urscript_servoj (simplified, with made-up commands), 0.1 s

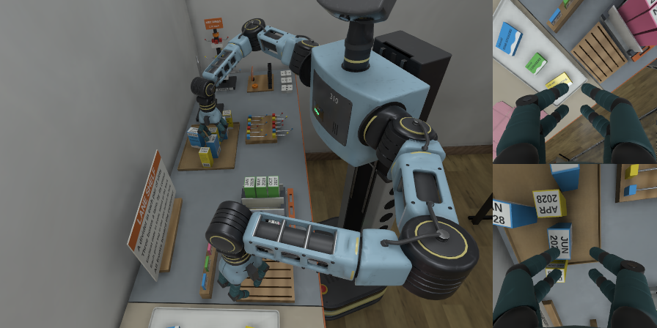R joints 108 78 -122 114 -92 75 63, 414 -352 925, 1 0 -100, -89 46 0, 41, tips 19 -28 130, 19 28 131, -19 29 131, -19 -29 131. L joints 101 63 -99 100 -85 90 -119, 479 307 1017, 0 0 -100, -92 -40 0, 17, tips 19 16 131, 19 -16 131, -19 -17 131, -19 16 131. Torso joints 725. Base. Camera 490 596 1656, -14 -70 -70, -95 30 -12
right: servoj([1.8866, 1.3549, -2.1300, 1.9815, -1.6123, 1.3045, 1.0947])
right: rq_move(162)
right: set_thumb([0.019, -0.028, 0.130])
right: set_index([0.019, 0.028, 0.131])
right: set_middle([-0.019, 0.029, 0.131])
right: set_ring([-0.019, -0.029, 0.131])
left: servoj([1.7638, 1.1019, -1.7303, 1.7535, -1.4813, 1.5676, -2.0841])
left: rq_move(217)
left: set_thumb([0.019, 0.016, 0.131])
left: set_index([0.019, -0.016, 0.131])
left: set_middle([-0.019, -0.017, 0.131])
left: set_ring([-0.019, 0.016, 0.131])
set_torso([0.725])
set_base([0.000, 0.000, 0.0000])

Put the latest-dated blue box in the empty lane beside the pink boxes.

right: servoj([1.8812, 1.3494, -2.1355, 1.8662, -1.5820, 1.3000, 0.9892])
right: set_ring([-0.019, -0.028, 0.131])
left: servoj([1.7626, 1.1024, -1.7312, 1.7542, -1.4824, 1.5661, -2.0840])
left: rq_move(216)
left: set_index([0.019, -0.017, 0.131])
left: set_middle([-0.019, -0.016, 0.131])
set_torso([0.726])
